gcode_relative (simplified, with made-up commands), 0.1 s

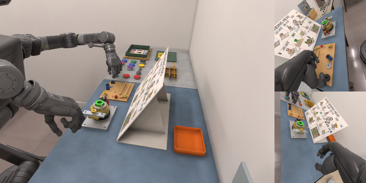R 431 -287 163, 0 0 -100, 82 57 0, 23, tips 15 28 124, 24 66 126, 6 66 125, -10 40 66, -21 39 59. L 497 281 62, 0 0 -100, -43 90 0, 22, tips 17 -21 107, 17 -73 107, 6 -44 74, -10 -40 66, -21 -39 60. Base. Camera 619 -703 533, 2 87 -50, 100 -1 3

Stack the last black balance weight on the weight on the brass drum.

T1 G91 G1 X0.0 Y0.0 Z0.0 A0.0 B0.0 C0.0 S23.1
T2 G91 G1 X0.3 Y6.8 Z-7.4 A-0.2 B0.0 C-0.4 S22.2
